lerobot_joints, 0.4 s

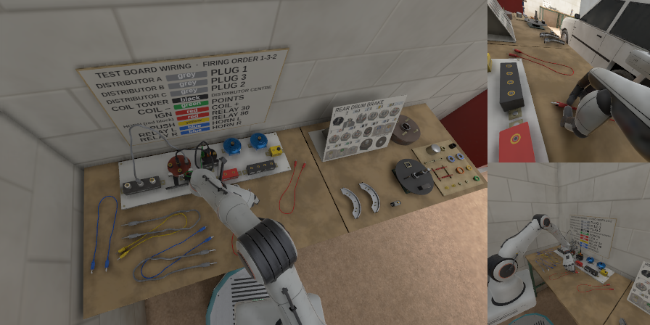R joints -28 51 89 -62 92 149, 586 94 12, 23 -27 -94, -55 -83 10, 0, tips 25 52 154, 26 78 156, 9 64 89, -14 60 80, -31 59 72. Torso joints 539. Base. Camera 300 244 989, 42 -14 -89, -9 -99 11
{"j1.pos": -28.3, "j2.pos": 50.6, "j3.pos": 88.9, "j4.pos": -62.0, "j5.pos": 92.3, "j6.pos": 149.5, "grip.pos": 0, "thumb_x.pos": 25.0, "thumb_y.pos": 52.3, "thumb_z.pos": 154.4, "index_x.pos": 26.1, "index_y.pos": 77.9, "index_z.pos": 156.4, "middle_x.pos": 9.4, "middle_y.pos": 64.0, "middle_z.pos": 88.5, "ring_x.pos": -14.3, "ring_y.pos": 60.3, "ring_z.pos": 79.7, "little_x.pos": -31.1, "little_y.pos": 59.1, "little_z.pos": 72.4, "t1.pos": 539.3, "forward.pos": 0.0, "left.pos": 0.0, "turn_left.pos": 0.0}

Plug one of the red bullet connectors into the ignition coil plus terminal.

{"j1.pos": -26.8, "j2.pos": 47.5, "j3.pos": 93.6, "j4.pos": -61.6, "j5.pos": 84.3, "j6.pos": 151.8, "grip.pos": 0, "thumb_x.pos": 25.9, "thumb_y.pos": 61.1, "thumb_z.pos": 150.6, "index_x.pos": 28.1, "index_y.pos": 68.8, "index_z.pos": 152.6, "middle_x.pos": 9.4, "middle_y.pos": 64.1, "middle_z.pos": 88.5, "ring_x.pos": -15.1, "ring_y.pos": 61.1, "ring_z.pos": 78.8, "little_x.pos": -30.5, "little_y.pos": 59.1, "little_z.pos": 72.4, "t1.pos": 539.4, "forward.pos": -0.1, "left.pos": -0.2, "turn_left.pos": 0.0}
